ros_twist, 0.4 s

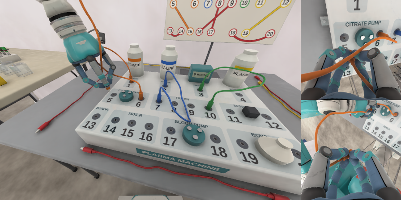R 359 28 1178, -9 61 -79, -60 -66 -44, 6, tips 0 -14 121, 5 0 122, 0 5 122, -14 0 121. L 421 134 892, -5 -29 -96, 54 -81 21, 6, tips 0 9 120, 9 0 121, 0 -10 120, -10 0 120. Base. Head 0 41. Camera 161 0 1052, 75 0 -66, 0 -100 0

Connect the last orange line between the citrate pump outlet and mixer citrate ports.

right_twist: {linear: {x: -0.005, y: -0.005, z: -0.011}, angular: {x: 0.00, y: 0.00, z: 0.00}}
right_gripper: {position: 0.000}
right_thumb: {thumb_x: 0.000, thumb_y: 0.000, thumb_z: 0.000}
right_index: {index_x: 0.000, index_y: 0.000, index_z: 0.000}
right_middle: {middle_x: 0.000, middle_y: 0.000, middle_z: 0.000}
right_ring: {ring_x: 0.000, ring_y: 0.000, ring_z: 0.000}
left_twist: {linear: {x: 0.037, y: -0.007, z: -0.031}, angular: {x: 0.11, y: -0.03, z: 0.00}}
left_gripper: {position: 0.000}
left_thumb: {thumb_x: 0.000, thumb_y: 0.000, thumb_z: 0.000}
left_index: {index_x: 0.000, index_y: 0.000, index_z: 0.000}
left_middle: {middle_x: 0.000, middle_y: 0.000, middle_z: 0.000}
left_ring: {ring_x: 0.000, ring_y: 0.000, ring_z: 0.000}
cmd_vel: {linear: {x: 0.000, y: 0.000}, angular: {z: 0.000}}
head: {pan: 0.00, tilt: 0.00}
